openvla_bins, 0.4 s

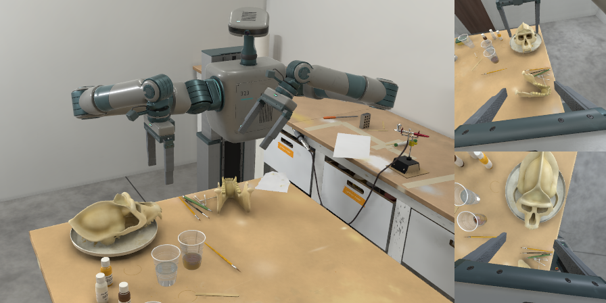R -202 57 1629, -2 91 41, -47 -37 80, 128. L 84 -46 1752, -58 81 4, -47 -38 80, 128. Camera 912, 2 -91 -41

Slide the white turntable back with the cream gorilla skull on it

done
